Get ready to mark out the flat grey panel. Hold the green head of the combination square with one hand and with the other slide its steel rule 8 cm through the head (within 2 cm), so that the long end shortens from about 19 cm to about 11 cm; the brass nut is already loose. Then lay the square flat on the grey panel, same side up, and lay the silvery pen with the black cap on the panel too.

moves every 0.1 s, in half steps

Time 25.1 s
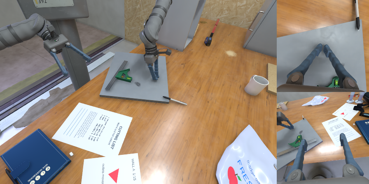C547 R433606386571553454446500416124e318580369 L532642414526596487456500410007e536536491

L500512500
L500504500
hold
hold
L502478498500500500518
L503454494
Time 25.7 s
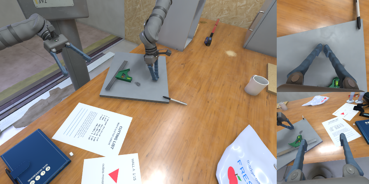C547 R433606386571553454446500416124e318580369 L532642414526596487456500410007e536536490

L512426481500498500500
L523416464500494500500
L540426436500490500500
L556446413500486500500e499474428
L565466396502484502500
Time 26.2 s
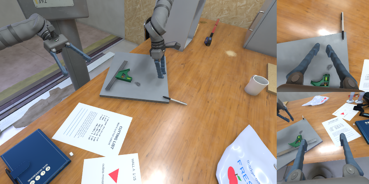C547 R433606386571553454446500416124e318580369 L539627402526596489461500408025e536532487

L568476389502482502500
L570480387500482500500
L570486389500482500500
L565508396500482500500
L556534411500484500500
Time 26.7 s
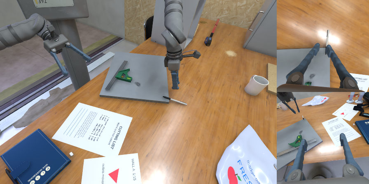C547 R433606386571553454446500416124e318580369 L553625379526596494474501403025e532531463

L537566440
L520586472498496498500
L507590493
L502580502
L500562500
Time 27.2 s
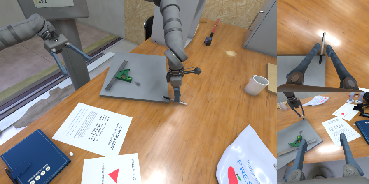C547 R433606386571553454446500416124e318580369 L557640373526596494477500403025e527541451

L500544500
L500526502
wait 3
L500500500500500500483
hold
hold
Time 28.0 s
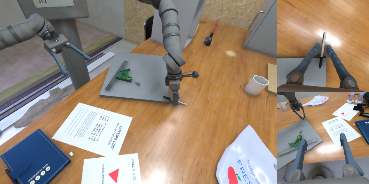C547 R433606386571553454446500416124e318580369 L557646373527596494477500403025e526545450

hold
hold
hold
hold
hold
L500480502
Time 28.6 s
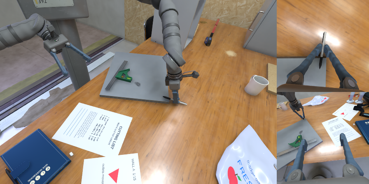C547 R433606386571553454446500416124e318580369 L557646373527596494477500403008e526545450

L498458504
L495430511500500498500e516452525
L488418521e520442538
L474420543499500494500
L460434568499500492500
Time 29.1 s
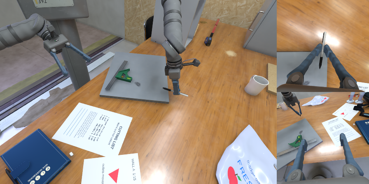C547 R433606386571553454446500416124e318580369 L554631378529595493477500403008e530536457

L448460587499500490500
L440482596497500490500
L437498602499500488500
L437504602499500488500
L437508602499500488500
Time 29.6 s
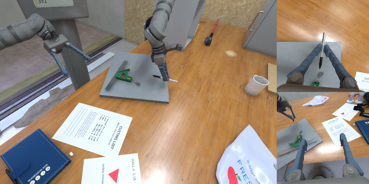C547 R433606386571553454446500416124e318580369 L543628397537593491476500403008e535531476

L440514596497498490500e506504564
L449534583499498492500
L459552562499500494500
L474564541500500496500
L484562524500500498500
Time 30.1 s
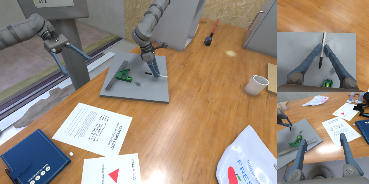C547 R433606386571553454446500416124e318580369 L532637414543590489477500403008e536534485

L493550513
L497538506
L500522502
L500510500
hold
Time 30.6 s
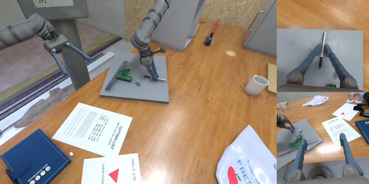C547 R433606386571553454446500416124e318580369 L532643415543590490477500403008e536537483

hold
hold
L500500500500500500526
hold
hold
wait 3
